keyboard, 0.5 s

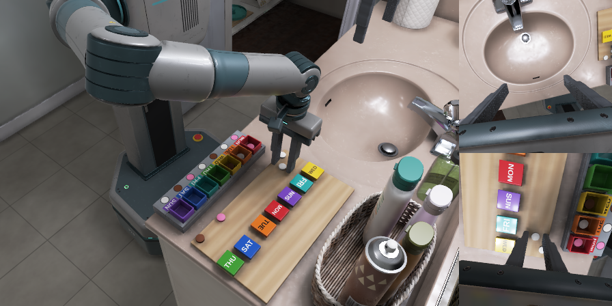R 127 697 601, 0 100 0, -78 0 63, 32. L 355 483 860, 0 100 0, -70 0 -71, 128. Camera 726, 0 74 67, 100 0 0

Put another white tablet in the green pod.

R> f1 x17
